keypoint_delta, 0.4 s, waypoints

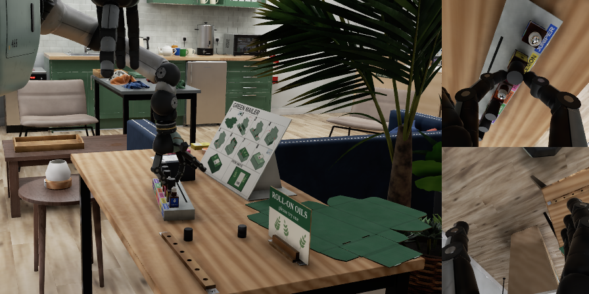R -162 68 854, 0 100 0, -5 0 100, 126, tips 0 -75 145, 23 74 147, 0 74 147, -23 74 147. L -134 463 1572, 9 99 7, -82 11 -56, 21, tips 0 20 145, 23 -103 129, 0 -19 147, -23 -100 132. Base. Camera 566, 1 22 97, 100 -3 0

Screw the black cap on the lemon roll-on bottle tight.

R500500500t500500500i500500500m500500500r500500500 L498500512517499507492503450t500483493i500508507m500526488r500505504 B500500500
